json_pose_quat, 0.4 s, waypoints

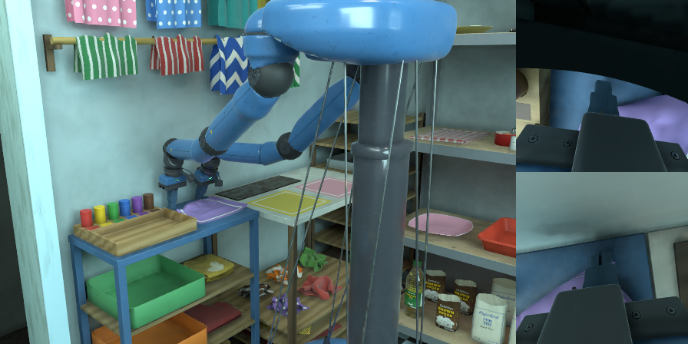R 729 -75 752, 46 0 -89, 1 -100 0, 2. L 705 82 756, 14 0 -99, 0 -100 0, 0. Base. Camera -748 1151 1323, 66 -71 -24, -73 -68 -1
{"right": {"position": [0.729, -0.075, 0.752], "rotation": [0.001, -0.972, -0.003, -0.235], "gripper": 0.002}, "left": {"position": [0.705, 0.082, 0.756], "rotation": [0.000, -0.998, 0.000, -0.069], "gripper": 0.000}, "base": [0.000, 0.000, 0.000]}

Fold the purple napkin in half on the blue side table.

{"right": {"position": [0.729, -0.075, 0.747], "rotation": [0.000, -0.972, 0.002, -0.235], "gripper": 0.010}, "left": {"position": [0.695, 0.080, 0.790], "rotation": [-0.001, -0.998, 0.013, -0.069], "gripper": 0.040}}
